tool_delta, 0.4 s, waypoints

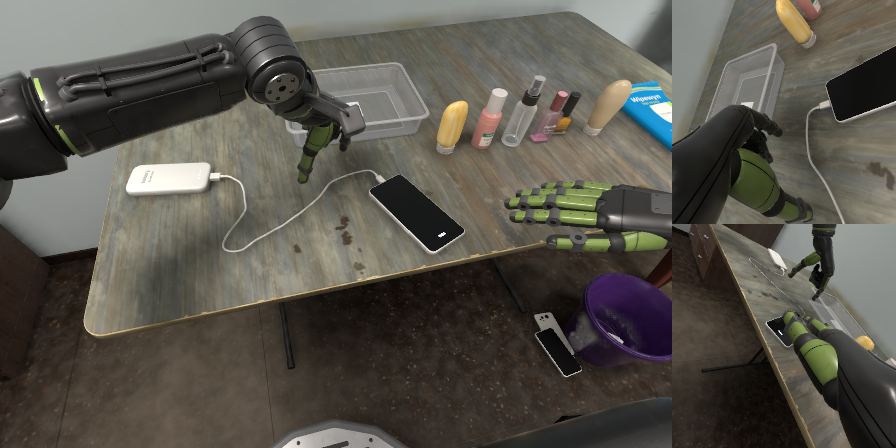R 305 395 249, -22 97 7, -84 -23 49, 30, tips 56 104 74, 26 143 97, 4 153 102, -18 145 98, -40 122 85. L -19 391 437, -13 99 2, -62 -6 -79, 59, tips 15 3 125, 15 -97 126, 6 -44 74, -10 -40 66, -21 -39 59. Camera 1192, 0 79 62, 100 0 0

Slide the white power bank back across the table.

R482493469500500500501t501500500i500500500m499500500r500500500l500500500 L440555499493488472499t500499500i500500500m500500500r500500500l500500500
